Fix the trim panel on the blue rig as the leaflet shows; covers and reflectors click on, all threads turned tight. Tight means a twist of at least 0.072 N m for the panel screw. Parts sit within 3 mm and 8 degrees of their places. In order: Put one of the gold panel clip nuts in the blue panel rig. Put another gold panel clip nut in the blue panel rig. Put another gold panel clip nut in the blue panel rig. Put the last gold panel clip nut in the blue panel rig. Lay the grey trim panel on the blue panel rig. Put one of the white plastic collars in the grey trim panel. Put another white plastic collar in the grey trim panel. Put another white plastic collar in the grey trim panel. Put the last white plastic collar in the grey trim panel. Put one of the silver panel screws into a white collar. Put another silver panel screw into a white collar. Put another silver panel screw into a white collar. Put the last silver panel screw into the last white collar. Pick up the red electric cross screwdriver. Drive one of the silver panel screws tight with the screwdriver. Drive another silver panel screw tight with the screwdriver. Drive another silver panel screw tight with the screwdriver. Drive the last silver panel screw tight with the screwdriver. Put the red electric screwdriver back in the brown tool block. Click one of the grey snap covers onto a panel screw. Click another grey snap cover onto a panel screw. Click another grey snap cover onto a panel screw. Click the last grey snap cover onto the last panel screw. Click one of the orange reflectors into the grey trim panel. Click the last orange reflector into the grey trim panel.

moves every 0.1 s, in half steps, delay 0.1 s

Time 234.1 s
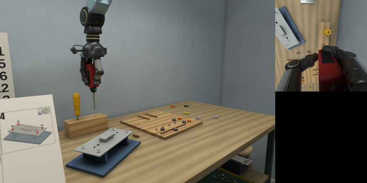C511 R449530479497600504440495580036t500481674i530513675m500540679r470512675e515388413

R500512509
hold
hold
hold
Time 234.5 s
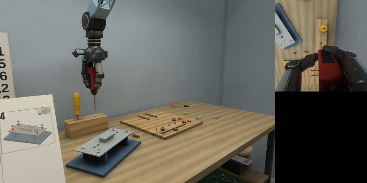C511 R449533483496600504440495580036t500481674i530513675m500540679r470512675e515391416

hold
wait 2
R497498496
R495502491503500499500
R494508490
